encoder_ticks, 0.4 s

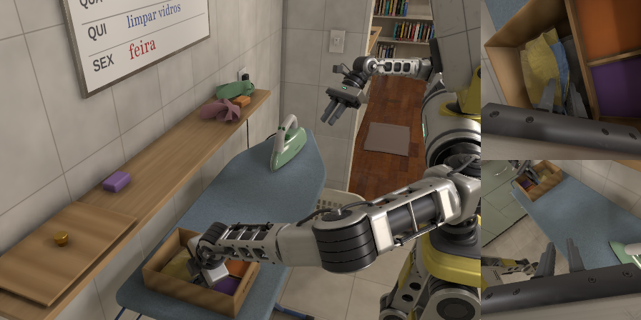R joints 117 95 -106 135 -70 53 -20, 361 -221 1138, 41 62 -67, 84 -55 0, 20. L joints 91 52 -119 75 112 -35 -115, 578 312 923, 40 -29 -87, -70 52 -49, 20. Torso joints 485. Base. Camera 236 941 1653, 30 -81 -50, -94 -33 -2
3379,3125,836,3581,1257,2650,1821,20,3086,2639,689,2901,3326,1652,740,20,485,0,0,2048

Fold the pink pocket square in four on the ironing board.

3379,3125,836,3580,1257,2650,1821,20,3101,2655,688,2919,3318,1642,747,20,486,0,0,2048
